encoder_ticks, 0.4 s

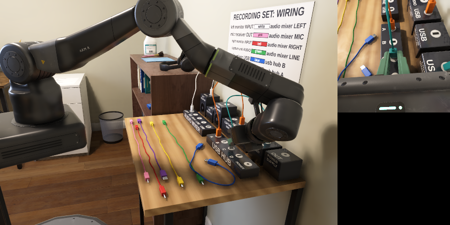R joints 48 80 33 44 98 -126, 555 -397 823, 25 75 -61, 95 -32 0, 15. Torso joints 478. Base. Camera 19 -835 1153, 52 79 -34, 84 -55 0
2598,2953,2421,2547,3158,617,15,478,0,0,2048

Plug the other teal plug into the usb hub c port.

2598,2966,2412,2547,3156,614,0,478,0,0,2048
